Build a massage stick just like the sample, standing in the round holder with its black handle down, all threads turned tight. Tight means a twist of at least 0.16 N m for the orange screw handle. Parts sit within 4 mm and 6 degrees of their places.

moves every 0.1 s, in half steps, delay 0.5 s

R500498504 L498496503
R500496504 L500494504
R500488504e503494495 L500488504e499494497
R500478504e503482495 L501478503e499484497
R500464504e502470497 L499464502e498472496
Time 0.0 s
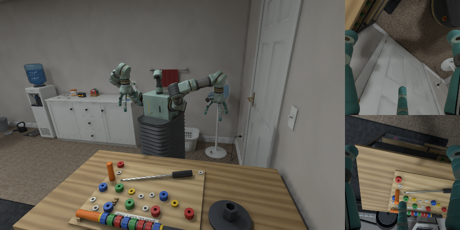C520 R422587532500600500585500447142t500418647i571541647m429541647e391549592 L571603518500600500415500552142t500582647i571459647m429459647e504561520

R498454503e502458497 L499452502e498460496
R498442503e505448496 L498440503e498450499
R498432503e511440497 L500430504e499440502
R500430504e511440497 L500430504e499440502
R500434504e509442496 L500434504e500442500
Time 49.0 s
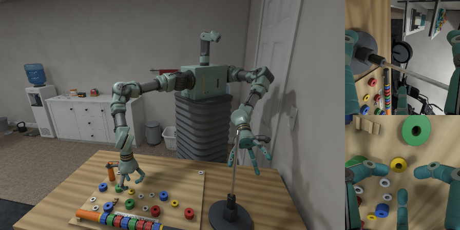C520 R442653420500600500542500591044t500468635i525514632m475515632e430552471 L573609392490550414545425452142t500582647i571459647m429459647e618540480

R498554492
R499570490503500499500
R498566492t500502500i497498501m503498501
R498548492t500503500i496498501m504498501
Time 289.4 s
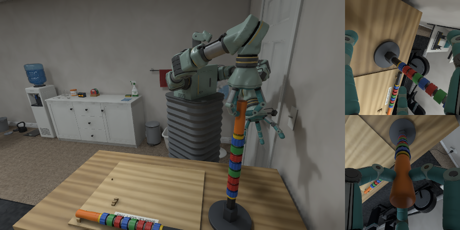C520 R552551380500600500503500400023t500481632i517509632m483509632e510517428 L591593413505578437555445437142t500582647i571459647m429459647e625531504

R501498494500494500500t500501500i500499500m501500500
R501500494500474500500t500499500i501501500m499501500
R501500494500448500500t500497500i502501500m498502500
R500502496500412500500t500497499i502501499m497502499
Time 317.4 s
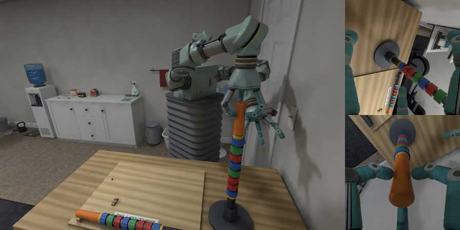C520 R552552380500600500595500532032t500476633i521512633m479512632e509513430 L592593413505578437555445437142t500582647i571459647m429459647e625531504

R501500494500374500500m504498500
R499502495500398500500t500505500i496498500m504498500
R500502493500436500500t500499500i496497500m501499500
R500502493500472500500t500502498i495496497m505497497
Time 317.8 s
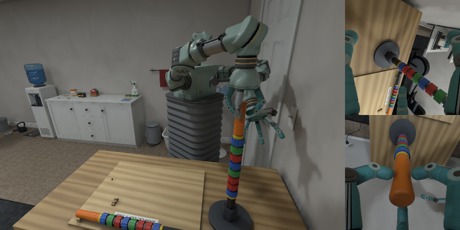C520 R552551380500600500537500593032t500476633i521512633m479512632e510511431 L591593413505578437555445437142t500582647i571459647m429459647e625531504

R501502494500512500500t500507495i490493492m511494493
R501502494500548500500t500510494i489493491m513494491
R501502494500584500500t500507496i491494494m510496494
R501500494500614500500i491495494
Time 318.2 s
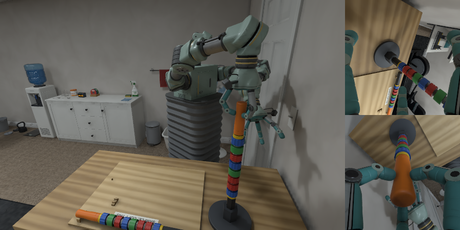C520 R552551380500600500473500596025t500480633i518511633m482511633e509510431 L591593413505578437555445437142t500582647i571459647m429459647e625531504

R501500494500632500500m508495495
R501500494501640498500
R501500494501642498500
R500500496501642498500
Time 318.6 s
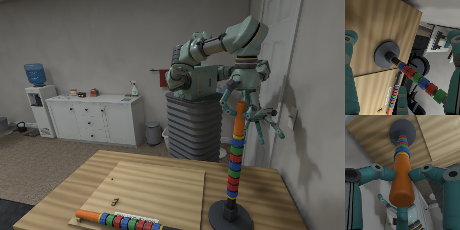C520 R552552380500600500478500598023t500480632i516509632m483510631e509510431 L591593413505578437555445437142t500582647i571459647m429459647e625531504

R500500496500644500500
R500500496500644500500
R501500494500644500500e496508495
R501500494501644498500
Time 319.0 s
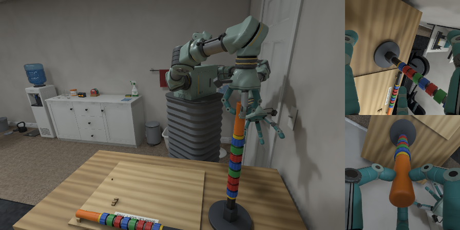C520 R552552380500600500535500594023t500480632i517509632m483510631e509511431 L591593413505578437555445437142t500582647i571459647m429459647e625531504

R501500494501644498500
R500500493501644498500t500508496i488497493m508491494
R500500496500644500500t500509495i485498492m508488493
R499500495500644500500t500510494i484498491m509485491
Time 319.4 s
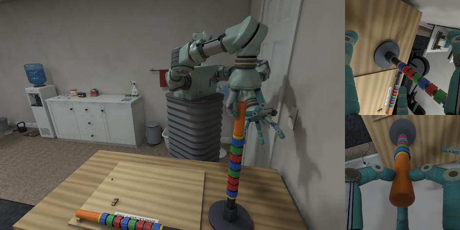C520 R552552380500600499594500535023t500480632i517509632m483510631e508512430 L591593413505578437555445437142t500582647i571459647m429459647e625531504

R500500496500644500500i484499491m508484491
R500500493501642498500i485500492m508482490
R500500493501626498500i485501492m507480490
R497500494500604500500
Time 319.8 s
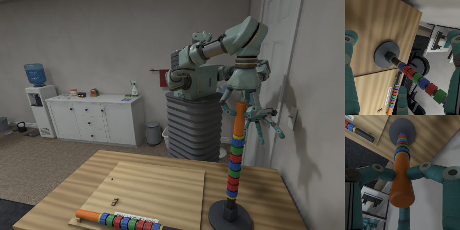C520 R552552380500600499592499461023t500480632i518505631m486514632e508515429 L591593413505578437555445437142t500582647i571459647m429459647e625531504

R497500494500570500500i490501495m504477490
hold
Rt500513492i494500498m501478490
hold
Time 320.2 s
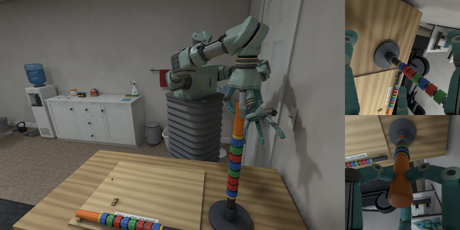C520 R552552380500600499549499413022t500480632i516505631m487517632e508516429 L592594413505578437555445437142t500582647i571459647m429459647e625531504

Ri496500499
hold
Rt500508496i498500499m502491496
Rt500501500i499500500m500500501
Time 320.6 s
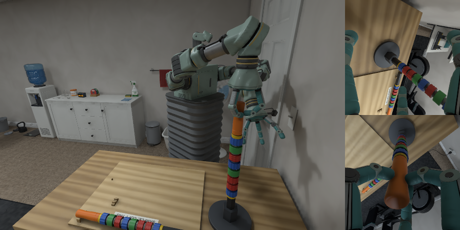C520 R552552380499600499505499400020t500477633i511507629m491516631e509517428 L592594413505578437555445437142t500582647i571459647m429459647e625531504

Rt500498500i501501500m499501500
Rt500497500i502501500m497501500
Rt500496500i503502500m496501500
Rt500496499i507504500m492501500
Rt500500499i508504502m491498501
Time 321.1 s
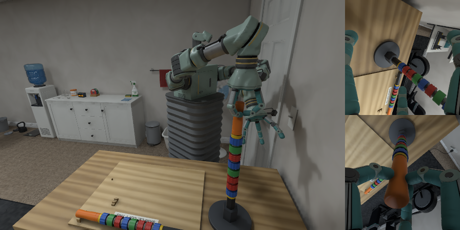C520 R552551380500600499503499400020t500477633i511507630m491516630e509517428 L591593413505578437555445437142t500582647i571459647m429459647e625531504

Rm492497501
Ri504501502m495497501
Rt500501500i502501501m497498501
R500498496500494500500t500495500i506503501m494502501
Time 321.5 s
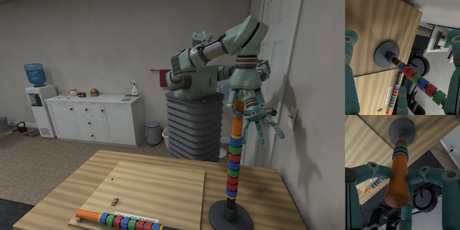C520 R552551380500600499503499400029t500472634i515509630m487517631e509517428 L591593413505578437555445437142t500582647i571459647m429459647e625531504

R500488496500486500500t500495500m494502501
R500476496498474499500
R501464494497462498500t500499500i502501500
R501454494494454499500
